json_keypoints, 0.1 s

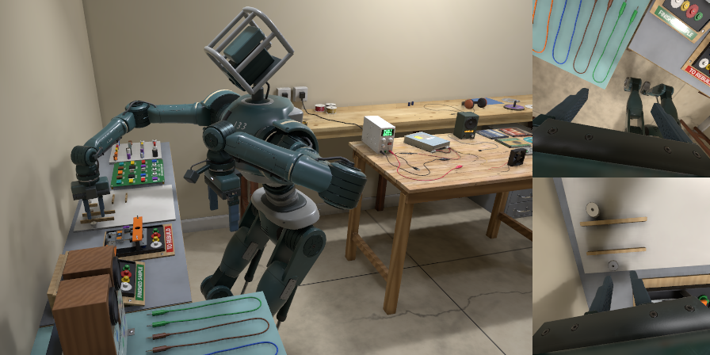R 531 -208 60, -1 0 -100, -99 11 1, 30. L 283 289 232, 0 0 -100, 0 -100 0, 110. Base. Camera 647 1144 755, -45 -79 -41, -87 49 0
{"right": {"points": [532.5, -208.1, 179.8, 556.2, -210.7, 59.5, 506.0, -205.2, 60.1]}, "left": {"points": [284.0, 288.8, 352.4, 283.5, 223.6, 232.5, 283.4, 353.6, 232.4]}, "base": [0.0, 0.0, 0.000]}

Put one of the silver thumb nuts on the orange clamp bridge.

{"right": {"points": [541.2, -222.7, 167.3, 565.9, -225.4, 47.2, 515.6, -220.5, 47.5]}, "left": {"points": [284.3, 288.7, 352.5, 283.7, 223.5, 232.6, 283.6, 353.5, 232.4]}, "base": [-0.1, 0.1, 0.000]}
